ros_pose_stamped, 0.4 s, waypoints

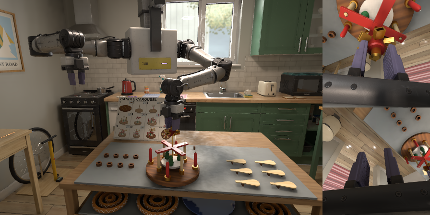R 340 -430 1287, 1 0 -100, -48 87 0, 28. L 489 -51 1088, 0 1 -100, 89 45 0, 30. Base. Camera 1216 -350 1360, -92 31 -23, 33 95 -1
right_pose: {position: {x: 0.3395, y: -0.4305, z: 1.2872}, orientation: {x: -0.250, y: 0.968, z: 0.001, w: 0.003}}
right_gripper: {position: 0.0280}
left_pose: {position: {x: 0.4887, y: -0.0513, z: 1.0877}, orientation: {x: -0.525, y: -0.851, z: -0.003, w: 0.002}}
left_gripper: {position: 0.0298}
base: {forward: 0.0000, left: 0.0000, turn_left: 0.000}

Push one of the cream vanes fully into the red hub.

right_pose: {position: {x: 0.3399, y: -0.4303, z: 1.2874}, orientation: {x: -0.250, y: 0.968, z: 0.001, w: 0.003}}
left_pose: {position: {x: 0.4888, y: -0.0503, z: 1.1042}, orientation: {x: -0.529, y: -0.849, z: -0.001, w: 0.003}}
